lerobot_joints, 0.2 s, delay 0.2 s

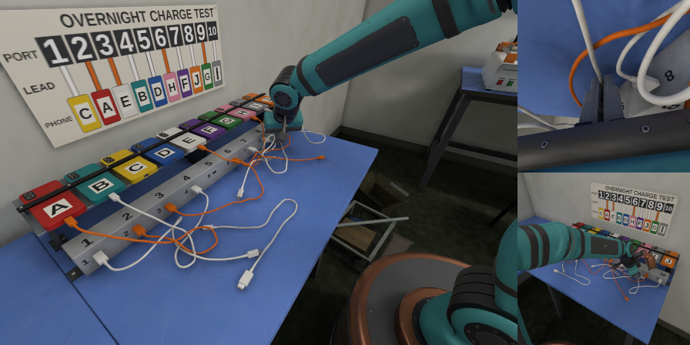R joints 42 2 120 -26 40 56, 493 -467 28, 7 -44 -90, 99 17 0, 3. Camera 526 227 403, 4 -80 -59, -100 -4 -2
{"j1.pos": 41.6, "j2.pos": 1.8, "j3.pos": 120.2, "j4.pos": -26.0, "j5.pos": 39.5, "j6.pos": 56.1, "grip.pos": 3}

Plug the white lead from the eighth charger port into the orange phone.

{"j1.pos": 42.4, "j2.pos": -1.4, "j3.pos": 116.9, "j4.pos": -15.5, "j5.pos": 43.6, "j6.pos": 35.9, "grip.pos": 0}
